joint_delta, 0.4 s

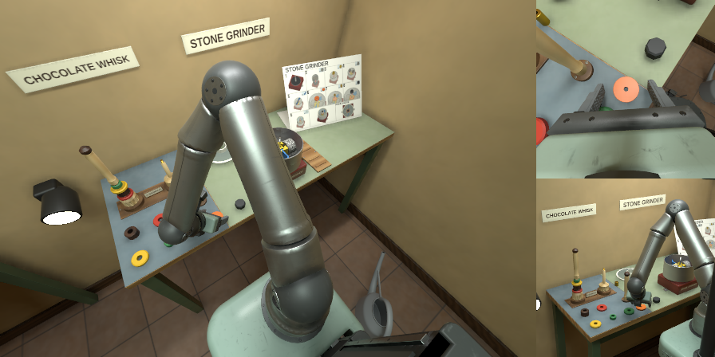R joints 12 43 48 139 -94 68 -16, 410 60 30, 39 -49 -78, -78 -62 0, 78. Torso joints 494. Camera -4 108 700, 52 -35 -78, -55 -83 0

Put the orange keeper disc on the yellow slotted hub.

R493520483496478502514500
